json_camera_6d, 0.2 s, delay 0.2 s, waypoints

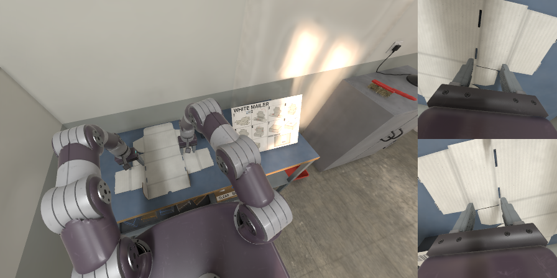R -122 70 919, -9 63 77, -95 18 -26, 58. L -395 140 866, 9 58 81, -95 31 -11, 60. Base. Head -18 53. Camera 827, 0 -60 -80
{"right": {"position": [-0.122, 0.070, 0.919], "rotation": [0.305, 0.757, -0.578, -0.948, 0.184, -0.259], "gripper": 0.058}, "left": {"position": [-0.395, 0.140, 0.866], "rotation": [0.311, 0.759, -0.572, -0.946, 0.306, -0.108], "gripper": 0.060}, "base": [0.000, 0.000, 0.000], "head": [-0.313, 0.926]}

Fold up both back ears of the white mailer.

{"right": {"position": [-0.127, 0.047, 0.966], "rotation": [0.305, 0.766, -0.566, -0.948, 0.189, -0.255], "gripper": 0.061}, "left": {"position": [-0.417, 0.121, 0.909], "rotation": [0.312, 0.765, -0.563, -0.945, 0.308, -0.106], "gripper": 0.060}, "base": [0.000, 0.000, 0.000], "head": [-0.309, 0.927]}
